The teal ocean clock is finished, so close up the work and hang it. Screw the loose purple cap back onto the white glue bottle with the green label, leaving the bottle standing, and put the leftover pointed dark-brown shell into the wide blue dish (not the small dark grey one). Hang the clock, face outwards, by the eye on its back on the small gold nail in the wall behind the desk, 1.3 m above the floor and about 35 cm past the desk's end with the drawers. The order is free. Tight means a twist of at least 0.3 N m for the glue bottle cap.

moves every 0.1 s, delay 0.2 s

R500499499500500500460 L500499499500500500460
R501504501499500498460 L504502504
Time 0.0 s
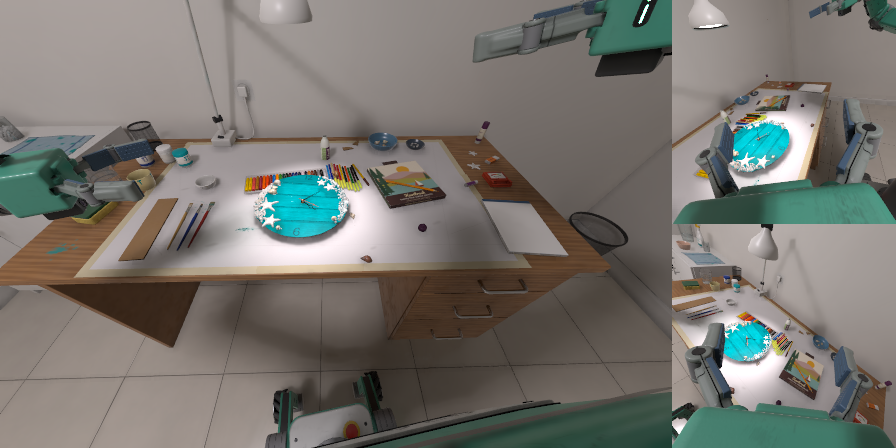C548 R550510335442529576578493562116e657521267 L434543318590507544544492411116e343510226 E490548

R503513503497499494460 L510507511500500501500
R505527508494498489500 L518515521500500502500
R507540512491497484460 L526522530500500502500
R508548514490495481477 L531527536500500503500
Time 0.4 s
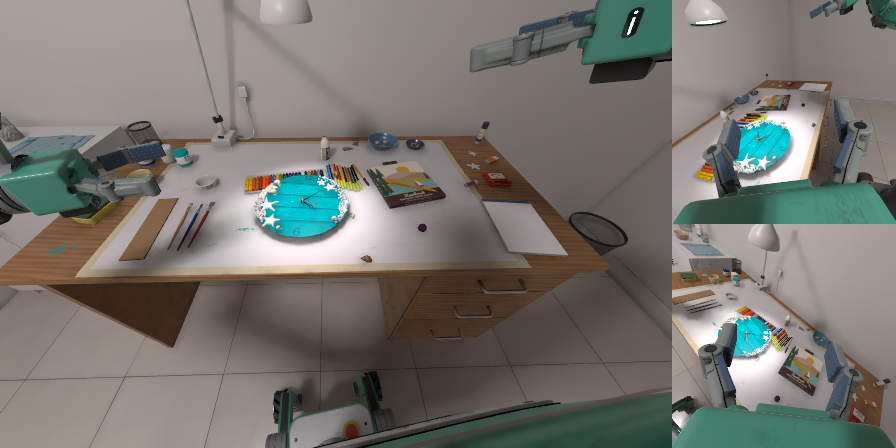C548 R550513336442533575577492563099e657521267 L435545321590507544544492411104e344510231 E490548

R509550515489495480500 L532528538500500503500
R509549514489494480500 L532527537501500503500
R509549513488494481500 L531527536501500503500
R509549513488493481500 L531527536500500503500
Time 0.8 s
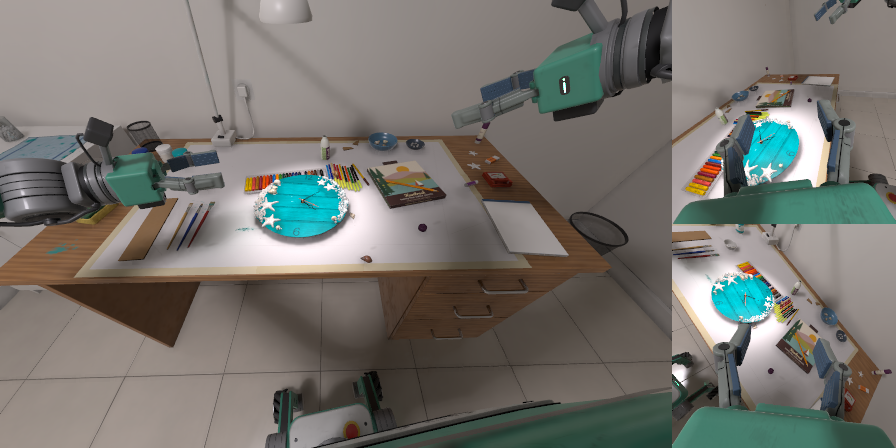C548 R553534342451559564569481570069e655520270 L449557336590511543544494410076e350513251 E490548

R509549514488493481500 L531527537500500503500
R508548514487492482500 L531527537500499503500
R508548513487492483500 L530527537501499503500
R508548513487491483500e478495532 L530528537501499503500
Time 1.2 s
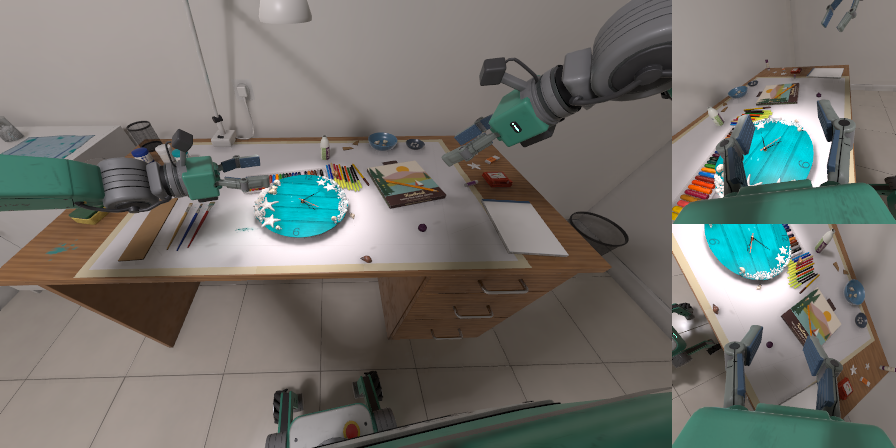C548 R557555348464580547555478580053e650516278 L462568352590515542543496410076e361519271 E490548

R508547512487491484500 L530527537501500503500
R507548512486491484500 L531528537500500503500
R507548511486491485500 L531528536500500503500
R505546508486491486500 L529530531500499503500
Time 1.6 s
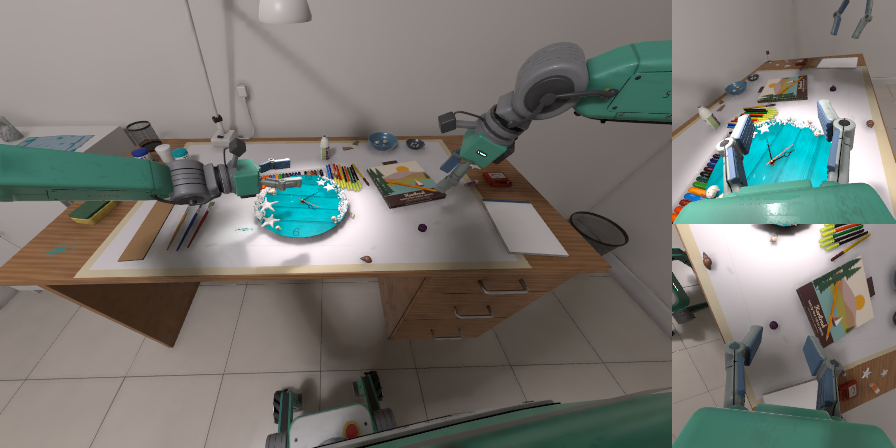C548 R561576354479594526539484591053e642513290 L475580367589518542543498410076e376527286 E490548

R503541503487491488500 L526530525500499503500
R501531500490493491500 L520526516
R500522499493496494500 L513519509501500502500
R500511499497498496500 L506510503
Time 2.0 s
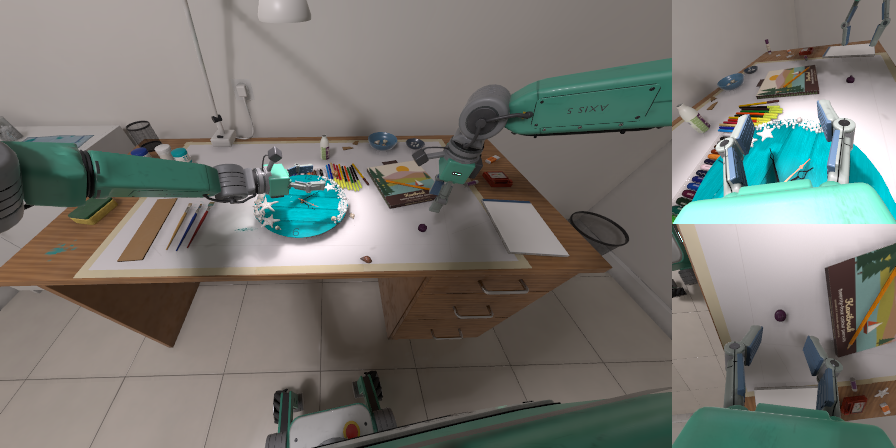C548 R563595357495600505525496597053e630513303 L487593379588522541543499410076e395535297 E490548

R499503498499499498500 L501503500
L499499499500499500500
hold
hold
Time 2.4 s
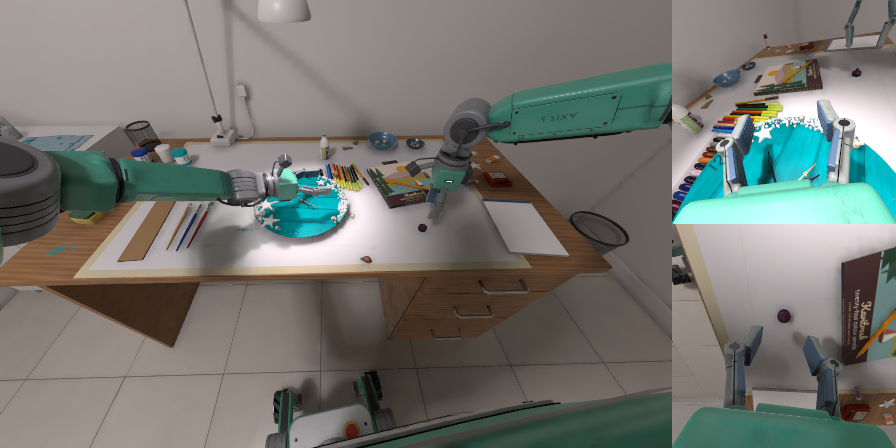C548 R563600357500600500522500598053e625515307 L490598381588522541542500409076e401540299 E490548

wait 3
R499497498 L499497497
R499496498
hold
hold
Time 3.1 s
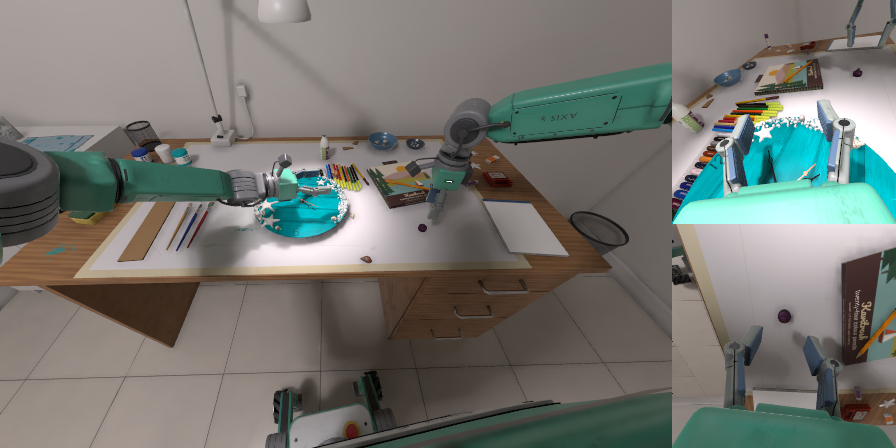C548 R563600357500600500522500598053e625515307 L490598381588522542543500410076e400540299 E490548

hold
R500504499500500500492
R500510499
R500518499
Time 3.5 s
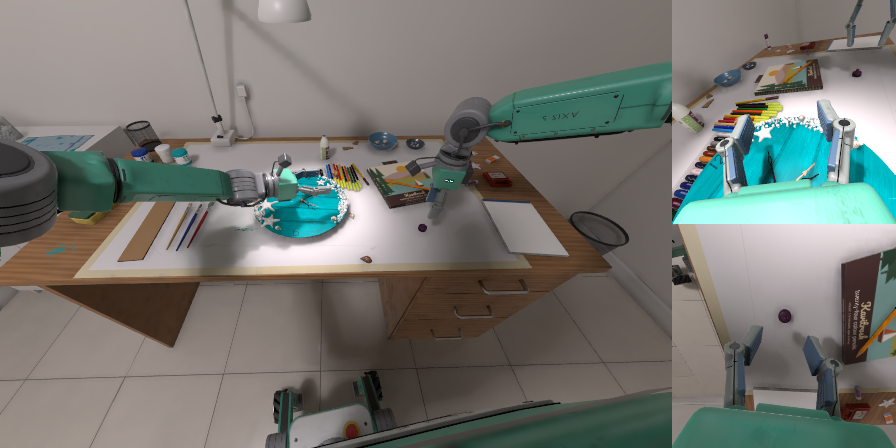C548 R563600356500600500522500598053e625514307 L490597381588522542543500410076e400540299 E490548

R500523499
R500526499
R499525499
R500523499
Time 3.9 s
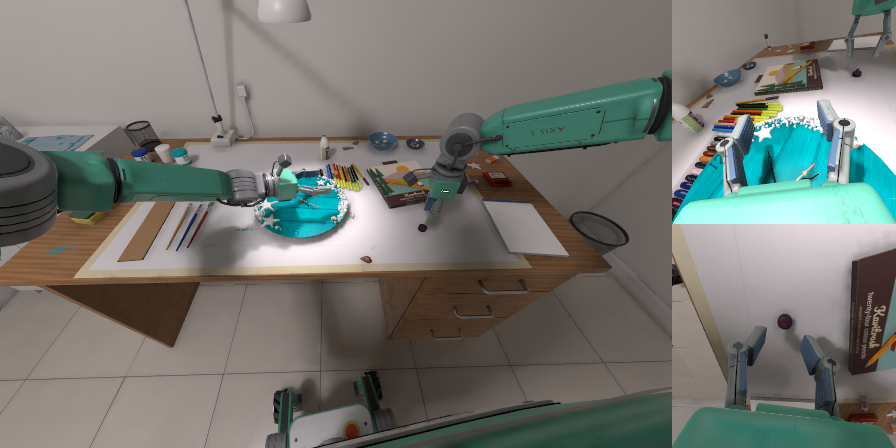C548 R563608356500600500522500598045e624517309 L490597381588522542543500410076e400540299 E490548

R500520499 L499498498
R499515499
R499509499501500500460
R499503499501500500460
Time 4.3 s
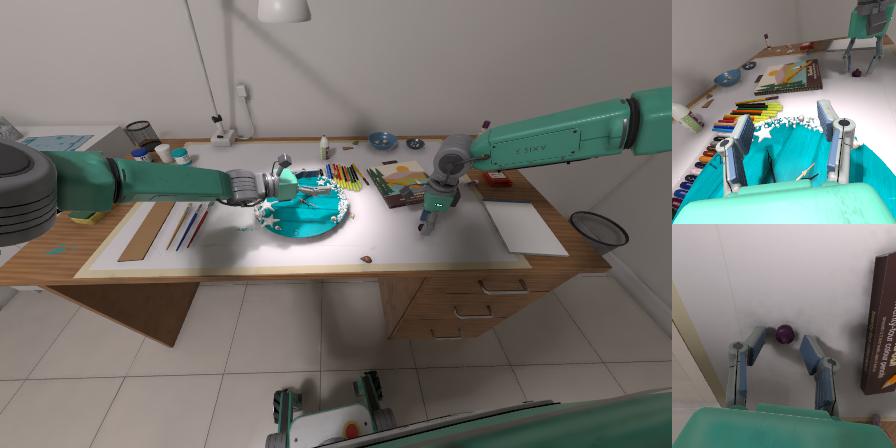C548 R563617357500600500522500598045e622522311 L490597381588523542543500410076e400540299 E490548

R500499499500500500460
R500499499500500500460
R499499499500500500476
R499499499
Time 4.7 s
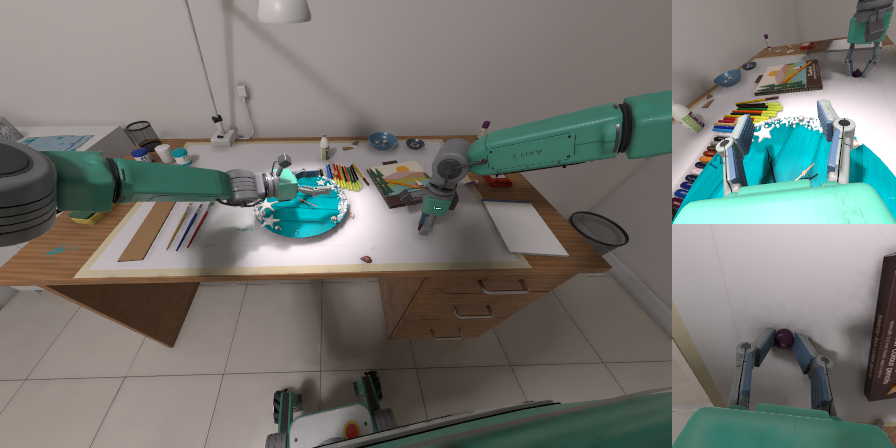C548 R563620357500600500522500598024e621523312 L489597381588522542543500410076e400540299 E490548

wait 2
R499497499
R499490499
R499479499500497500500
R499465499500481500500
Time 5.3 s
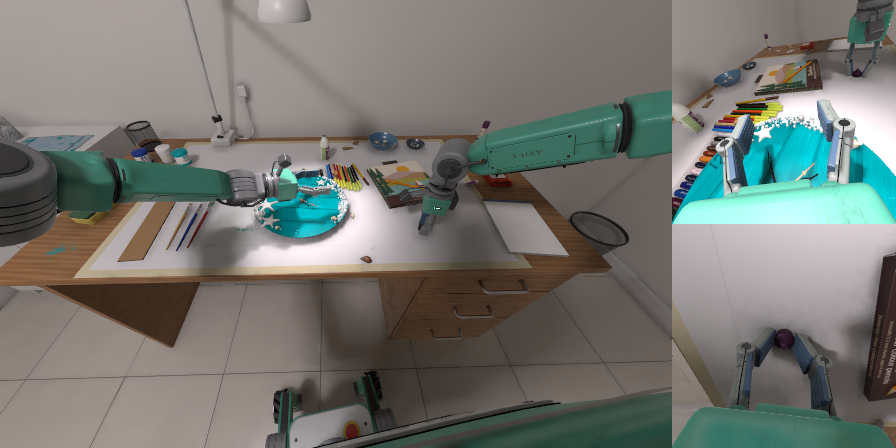C548 R563620357500600500522500598024e621523312 L489597381588522542543500410076e400540299 E490548

R499456499500464500500e509488491
R498452499500454499500e507488492
R496452501500451499500
R488454505500449499500 L499498499
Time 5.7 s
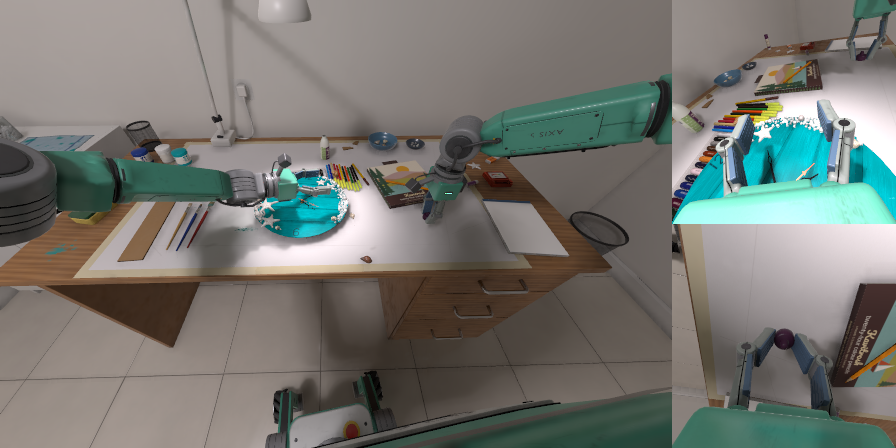C548 R563608357499600500497500600024e624518309 L490597381588522542543500410076e400540299 E490548

R481459510499450500500
R474469514499453499500
R472479515500459500500
R477487512500469500500
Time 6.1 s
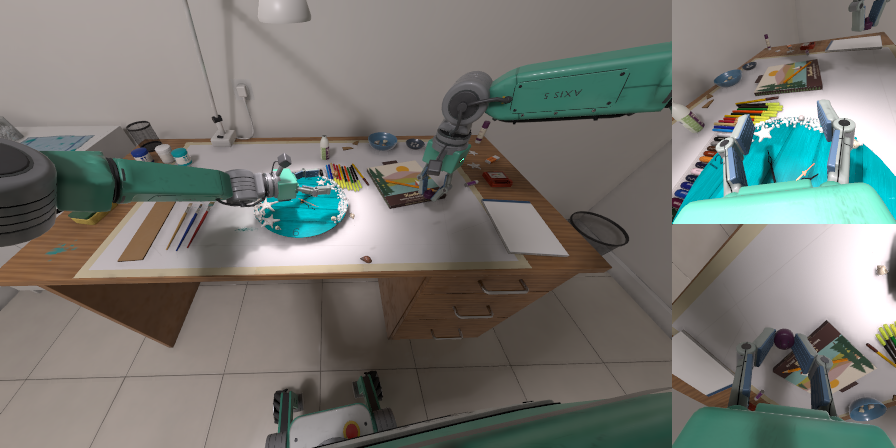C548 R558588360499600500426500568024e623513308 L489597381588522542543500410076e400539299 E490548

R485492508501479500500
R492496503501490500500
hold
R499498499500500500500
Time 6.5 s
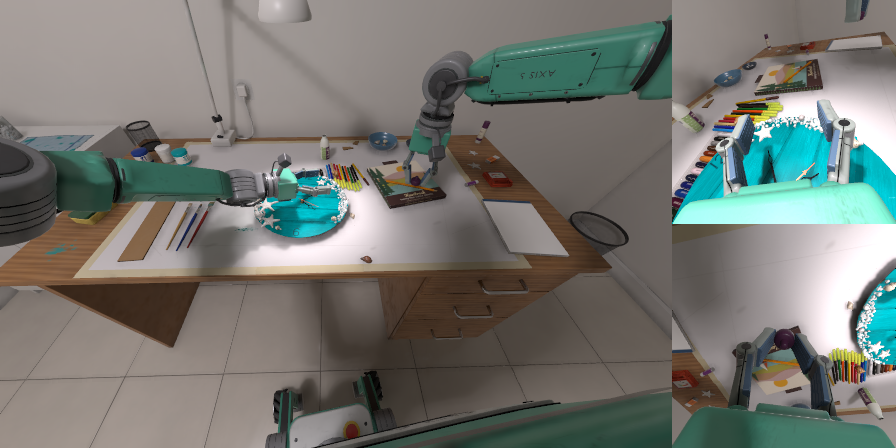C548 R550584365500600500406500533024e615511313 L490597381588522542543500410076e400539299 E490548

hold
hold
hold
B506501500
B517502500
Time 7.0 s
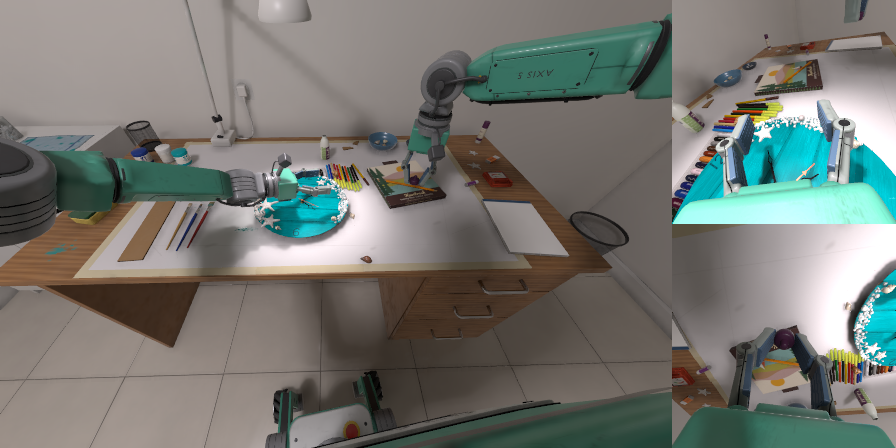C548 R549584365500600500406500533024e614511313 L490597381588522542543500410076e400539299 E490548

B530504500
B542506500
B553507500
B561508500
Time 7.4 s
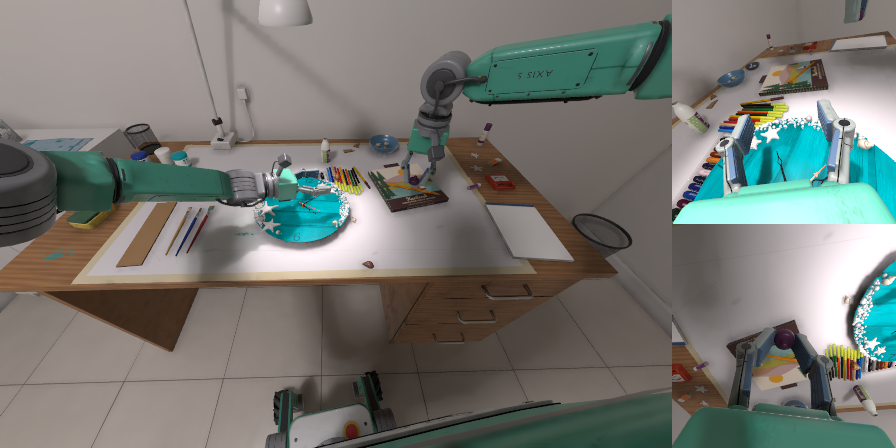C548 R549583365500600501406500533024e614511314 L489597381588522542543500410076e399540300 E490548

B565508500
B566508500
B564508500
B560507500
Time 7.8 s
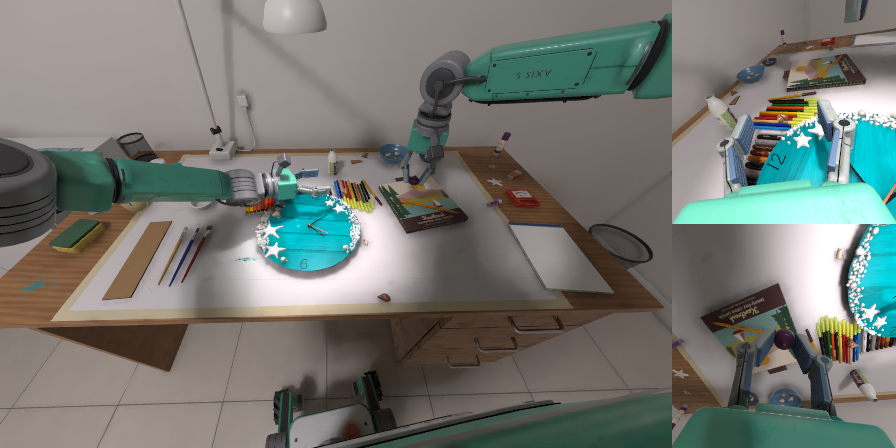C548 R549584365500600500406500533024e614511313 L489597381588522542543500410076e400540299 E490548

R500498498 B552506500
B543505501
B531504501
B518503500
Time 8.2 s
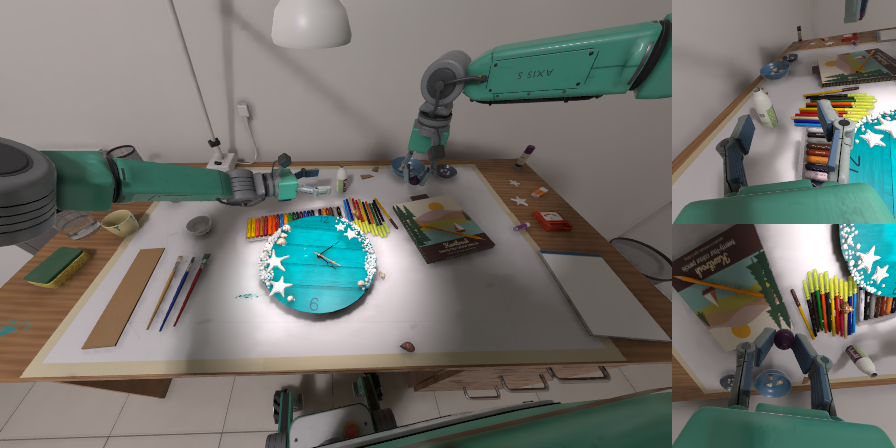C548 R549584365500600500406500533024e615511313 L490598380588522542543500410076e400539298 E490548

hold
hold
hold
hold
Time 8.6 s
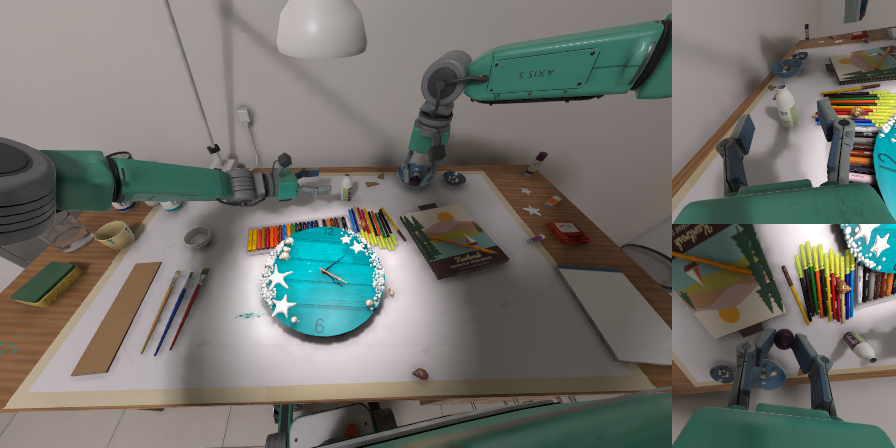C548 R550584364500600500406500533024e615511312 L490597380588522542543500410076e400539298 E490548

hold
hold
hold
R494499502500497500500 L502503500500500500494
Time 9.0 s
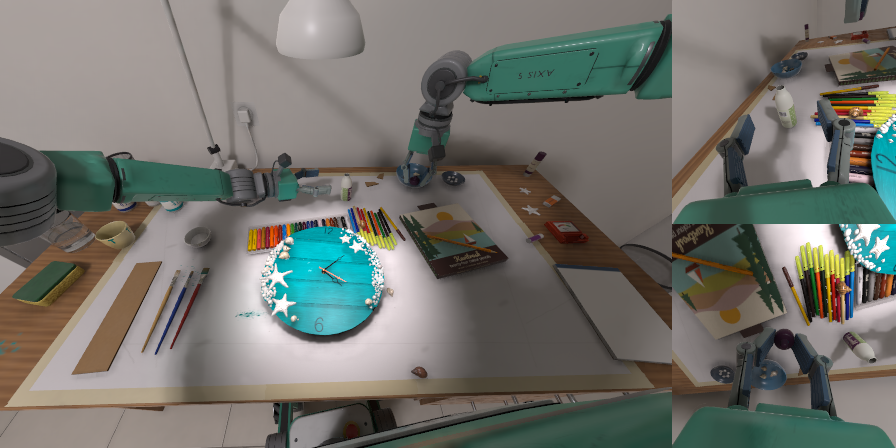C548 R549584365500600500406500533024e614511313 L490597381588523542543500410076e400539299 E490548

R488499506500494500500 L505508503
R479500511500489500500 L510515505
R473500516500486500500 L512519507
R469501518501483500500 L516521509
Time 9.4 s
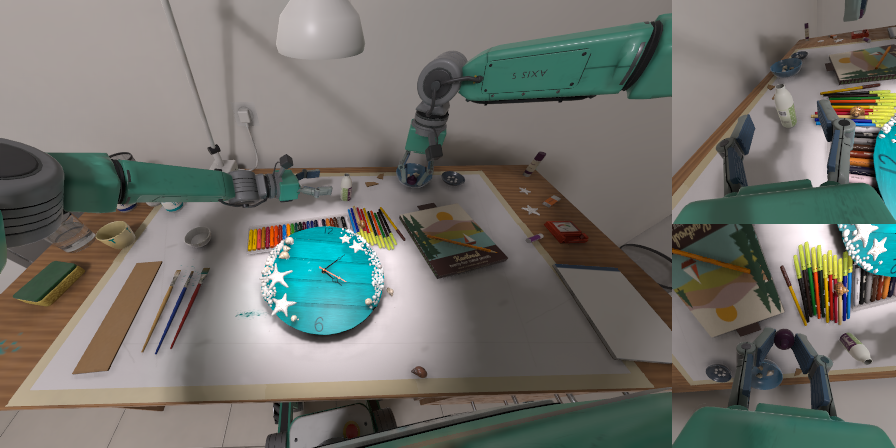C548 R547584366500600500404500529024e612511315 L491599382588523542543500410075e402541299 E490548

R467501519501482500500 L518519510
R467501519501482500500 L521513511
R467501518500482500500 L523506511
R467501518501482500500 L523502510
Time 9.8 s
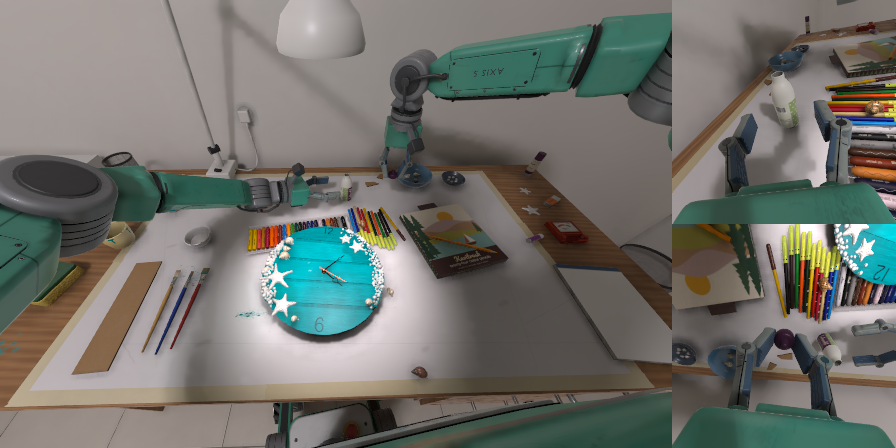C548 R535585374500600500400500507024e600513320 L497608386588523541543500410070e413549301 E490548

R468501519501482500500 L521499508
R468500518501483500500 L516498506
R469500517501484500500 L510497503500500500460
R472500515501485500500 L504498500500500500460
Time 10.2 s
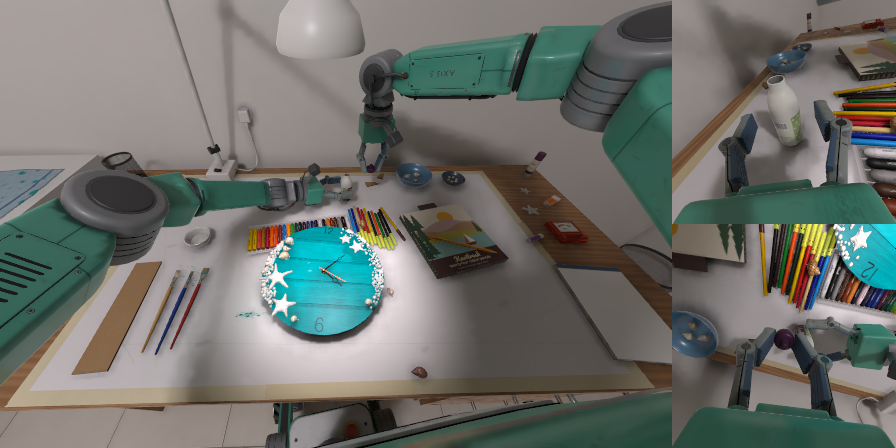C548 R522586382500600500402500481024e584518325 L507610390588522541543500410070e426554302 E490548

R477500513501487500500 L500498499501499500460
R483499509501491500500 L499498498
R490500505501495500500 L499498497500500500460
R495499501500497500500 L499497498500500500460
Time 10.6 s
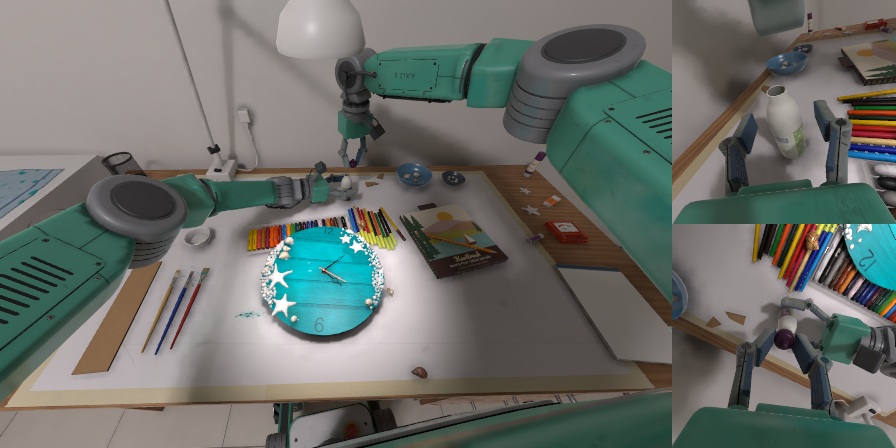C548 R511587389500600500408500460024e568522327 L510610392588523542543500410065e431556301 E490548

R499498499500499500500 L499498498500500500472
hold
hold
hold
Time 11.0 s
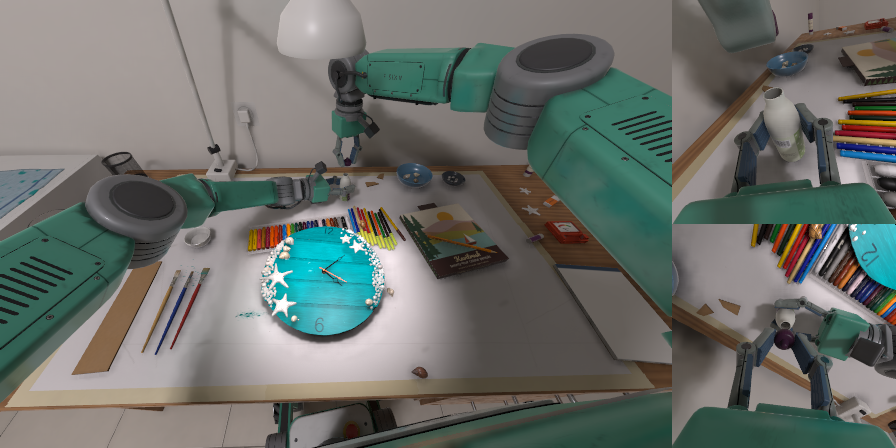C548 R508587391500600500411500455024e564524327 L510610392588523542543500410027e431556301 E490548

hold
hold
L499498496
hold
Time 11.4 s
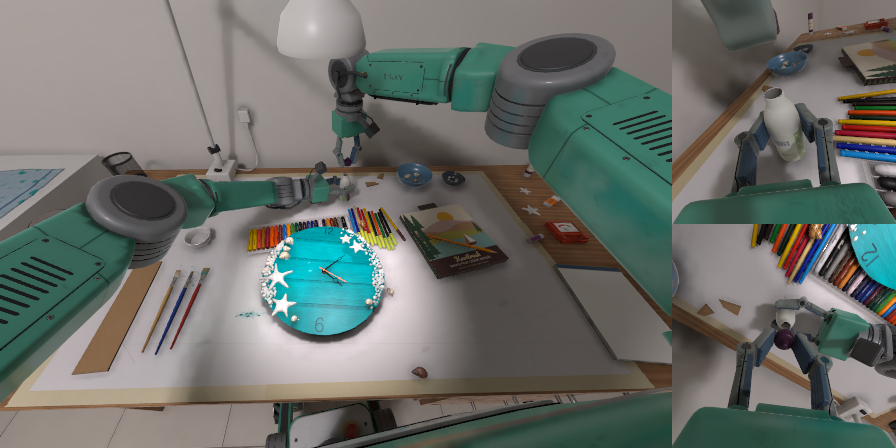C548 R508587391500600500411500455024e564524327 L510610392588523542543500410026e431556301 E490548

hold
hold
R499504499
R498510499
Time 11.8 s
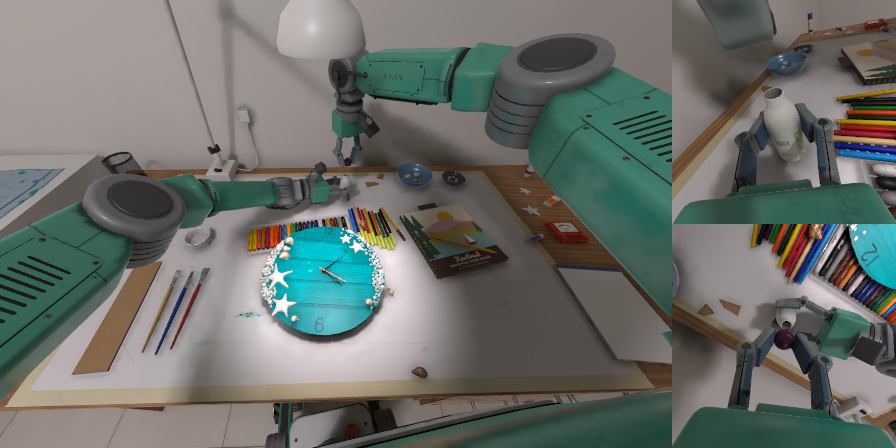C548 R508587391500600500410500455024e564524327 L510610391588522542543500410026e430555301 E490548

R497516498
R497516498
R498513498
R499509499
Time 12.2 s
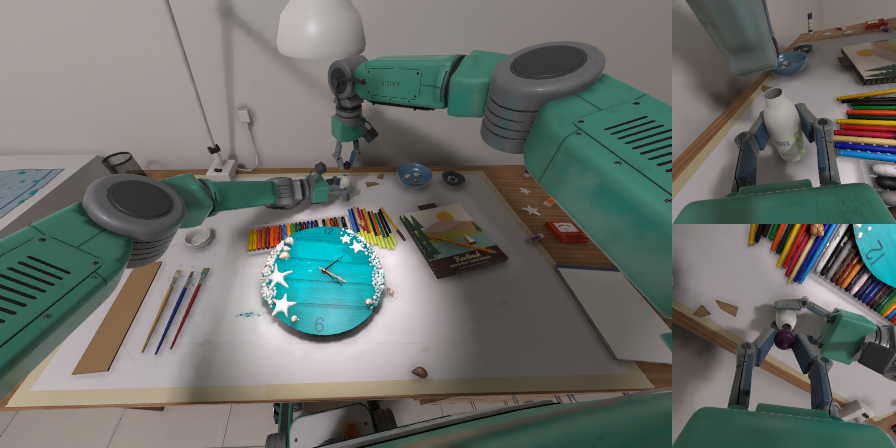C548 R508590391500600500410500455024e563526327 L510610391588523542543500410026e430555301 E490548

R500507498
R500506498
R500504498
R500505499
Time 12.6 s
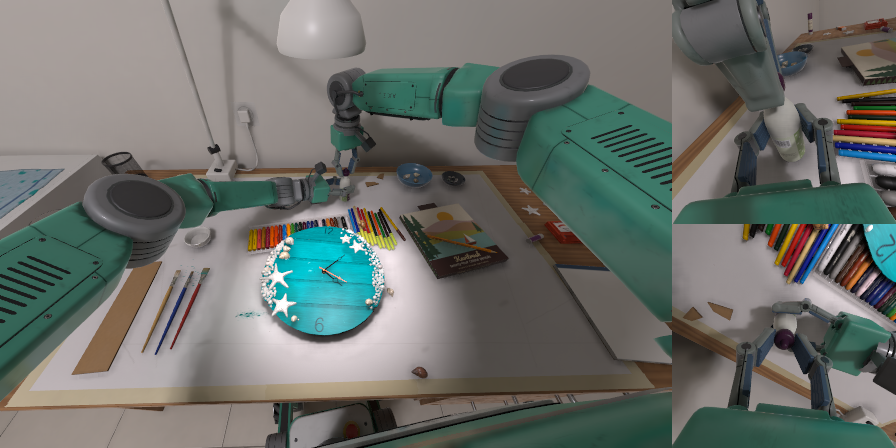C548 R507596391500600500411500455024e562529327 L510610391588523542543500410026e430555301 E490548

hold
hold
hold
R500500499
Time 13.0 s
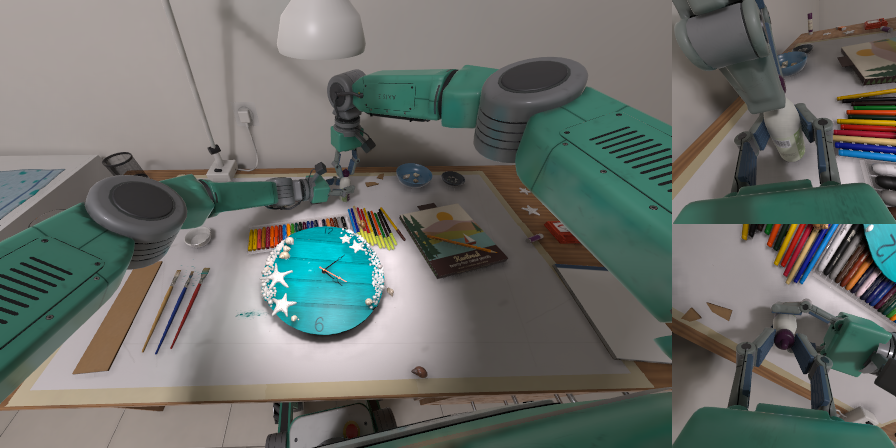C548 R507597391500600500411500455024e562529327 L510610392588522542543500410026e430556302 E490548

R500496499
R500495499
R499495498
R499498498
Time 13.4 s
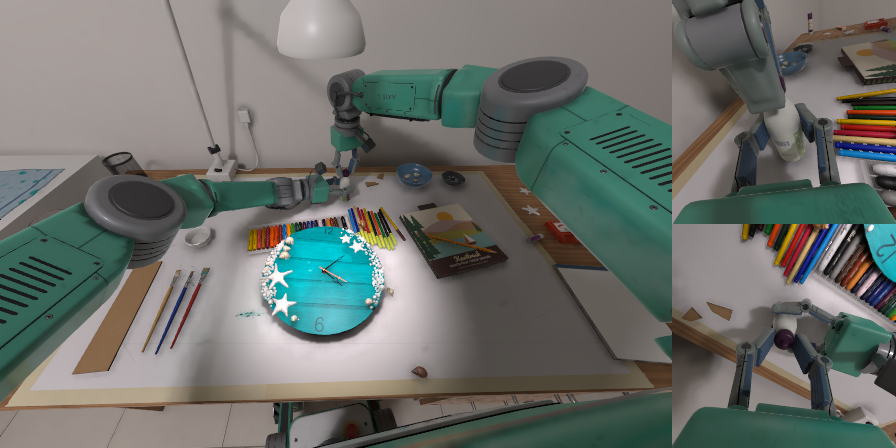C548 R507596391500600500411500455024e562529327 L510610392588522542543500410026e430556302 E490548

R499502498
R500504498
R500505498
hold
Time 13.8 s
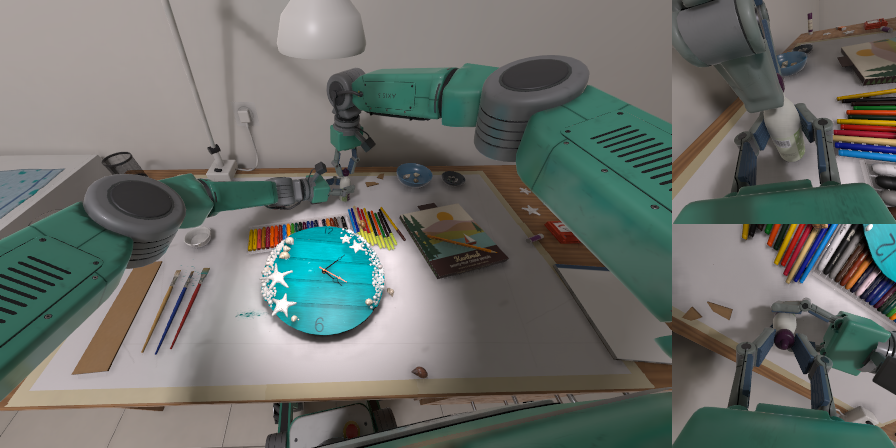C548 R507596391500600500410500455024e562529327 L510610391588523542543500410026e430555301 E490548

hold
hold
R500500498
R500496498
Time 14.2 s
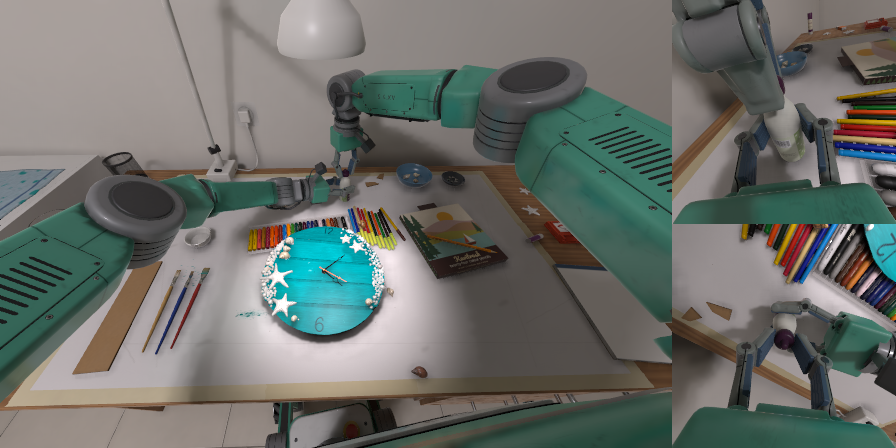C548 R507597391500600500410500455024e562529327 L510610392588523542543501410026e430556302 E490548

R500495498
hold
R500499497
R500502498
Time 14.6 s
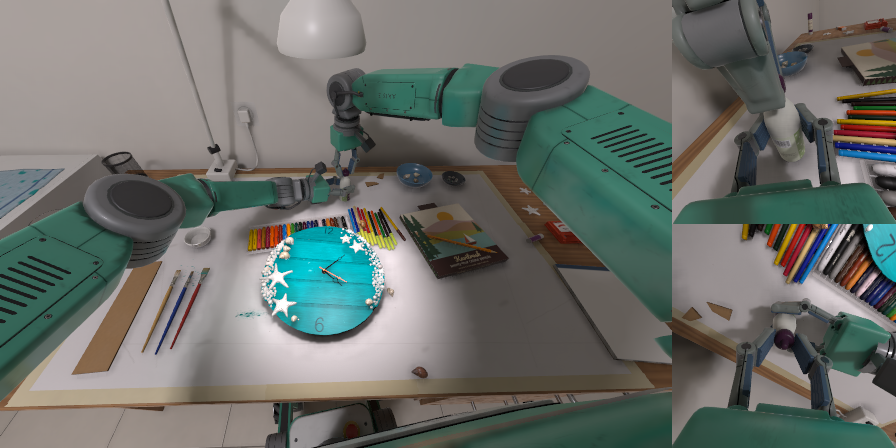C548 R507596391500600500410500455024e562529327 L510610391588523542543500410026e430555301 E490548

R500504498
R499504498
R499502498
hold
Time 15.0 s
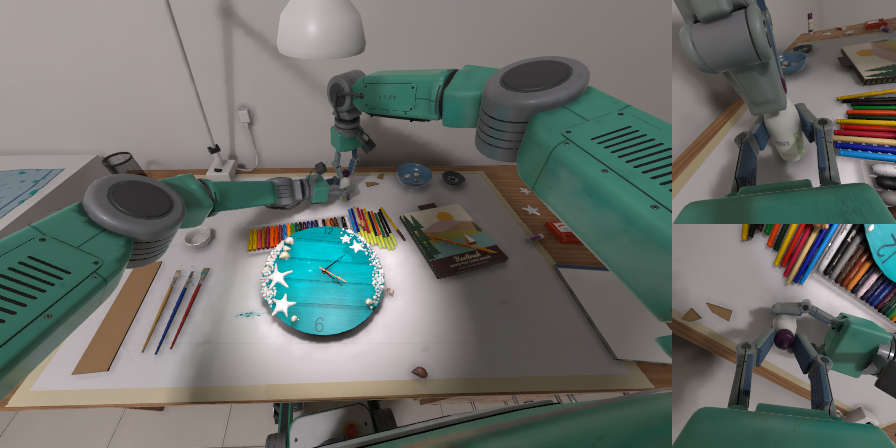C548 R507597391500600500410500456024e563529327 L510610391588523542543500410026e430555301 E490548

hold
R500501498500513500500
R500502498500527500500 L500497498500499500500
R500502498500541500500 L500497498500498500500
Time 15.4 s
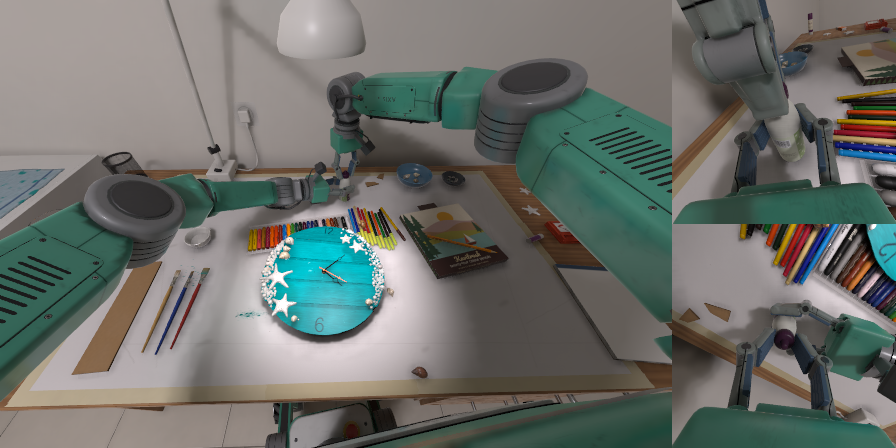C548 R507598391500600500410500455024e562530327 L510610392588523542543500410026e430555301 E490548

R499502498500549500500 L500497498500497500500
R499502498500554500500 L499497498500497500500
R499502498500555500500 L499497498500497500500
R499502498500555500500
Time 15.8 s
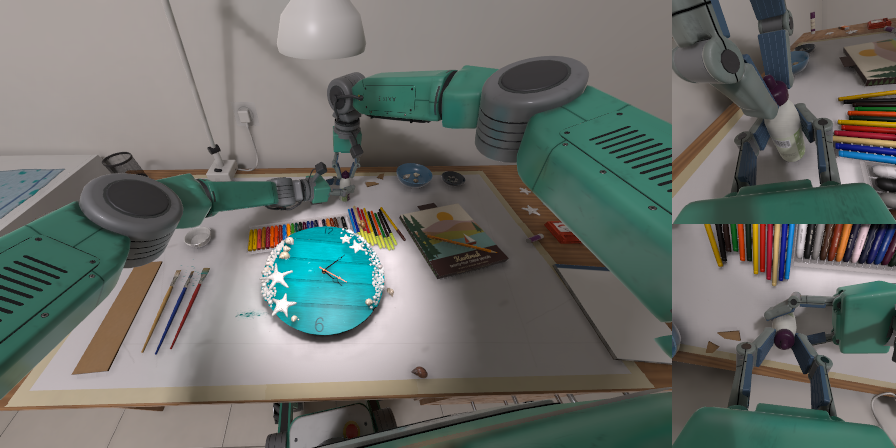C548 R507598391500600500400500496024e562529327 L510610392587523543545500410026e429555302 E490548

R499502499500555501500 L500497498501498500500
R499502499501555501500 L500497498501497500500
R499502499501555501500 L500497498500497500500
R498502499501555500500e492501498 L500497497500497499500
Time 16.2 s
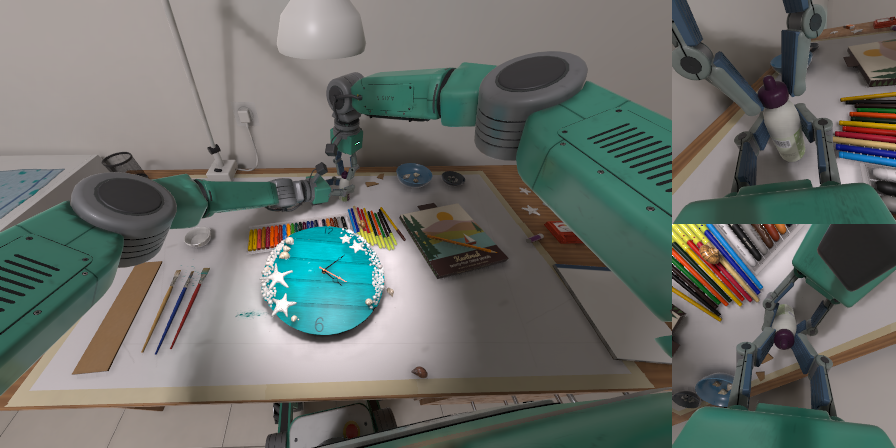C548 R507598391501600500432501573024e561528327 L509610392585523547548500412026e427555302 E490548

R498502499501555500500 L500497497500497499500
R498502499501555501500
R499502499501555501500 L501497497500498500500
R499502499501555501500 L501497497500497500500
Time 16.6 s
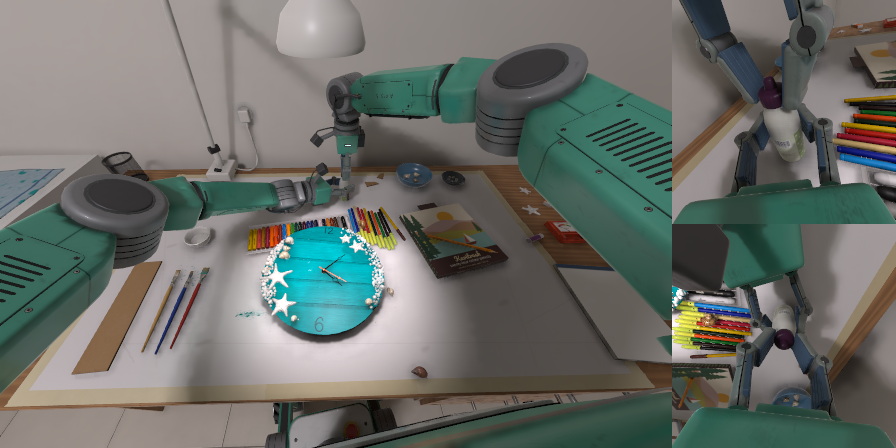C548 R507598391501600499503501600024e560526327 L509610392583523551552500415026e425555302 E490548

R499502499501555500500 L501497497501497500500
R499502500501555500500e491499498 L501497497501498500500
R499502500501555500500 L501497497500498500500
R499502500501555500500 L501497497500497500500
